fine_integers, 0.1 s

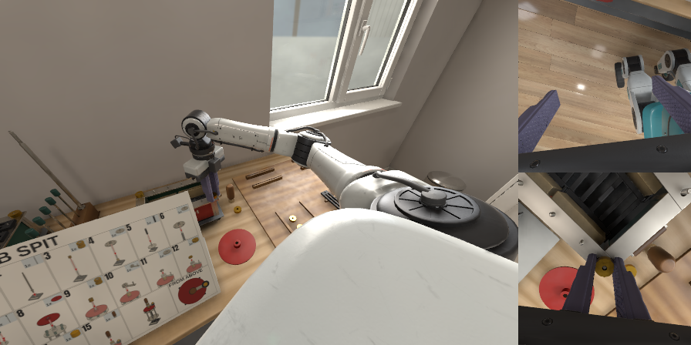R 515 -309 127, 0 0 -100, 23 -97 0, 23. L 248 279 365, 0 0 -100, 0 -100 0, 128. Base. Head -52 38. Camera 123 -68 561, 49 -62 -61, -79 -61 0
51518,-30949,12705,31204,3617,38,2316,24783,27882,36481,31412,-2,14,12800,0,0,0,-9092,6578

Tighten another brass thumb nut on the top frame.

51457,-30869,12605,31146,-4039,35,16,24782,27882,36481,31412,-2,14,12800,0,2,3,-9087,6578
